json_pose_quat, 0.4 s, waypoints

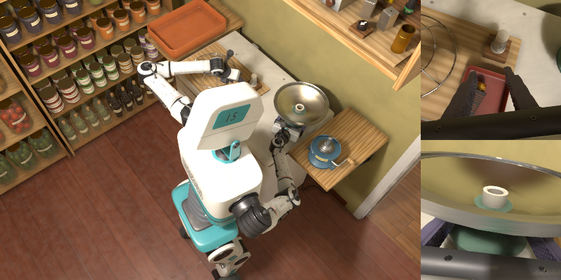R 605 233 29, 83 53 -21, 54 -84 1, 110. L 397 483 136, 53 15 -84, 56 -80 21, 51. Base. Camera -261 -577 1582, 22 48 -85, 89 -45 -2
{"right": {"position": [0.605, 0.233, 0.029], "rotation": [0.174, -0.745, -0.220, -0.605], "gripper": 0.110}, "left": {"position": [0.397, 0.483, 0.136], "rotation": [0.017, 0.906, 0.314, 0.284], "gripper": 0.051}, "base": [0.000, 0.000, 0.000]}

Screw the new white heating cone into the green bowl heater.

{"right": {"position": [0.604, 0.232, 0.020], "rotation": [0.175, -0.752, -0.219, -0.596]}, "left": {"position": [0.439, 0.489, 0.146], "rotation": [0.011, 0.857, 0.487, 0.171]}}
